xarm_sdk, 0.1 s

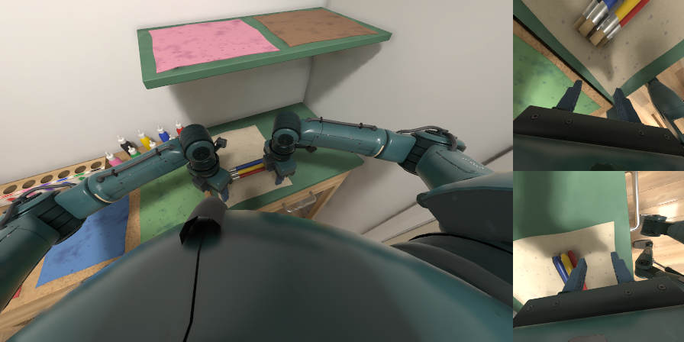R 400 -148 841, 9 1 -100, -98 -17 -9, 45. L 376 46 845, -1 0 -100, -72 -69 1, 59. Base. Head -13 54. Camera 100 -16 1309, 57 -13 -81, -22 -97 0
right.set_servo_cartesian([400.2, -147.6, 841.4, -174.9, 0.0, -80.1])
right.set_gripper_position(345)
left.set_servo_cartesian([376.2, 45.9, 844.7, 179.6, 0.2, -46.0])
left.set_gripper_position(452)
base.move(0.0, 0.0, 0.0)
head.move(-12.9, 54.2)

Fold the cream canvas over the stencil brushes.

right.set_servo_cartesian([399.0, -147.9, 839.5, -176.1, -0.1, -80.1])
left.set_servo_cartesian([374.8, 33.0, 842.8, 179.5, 0.2, -54.0])
left.set_gripper_position(421)
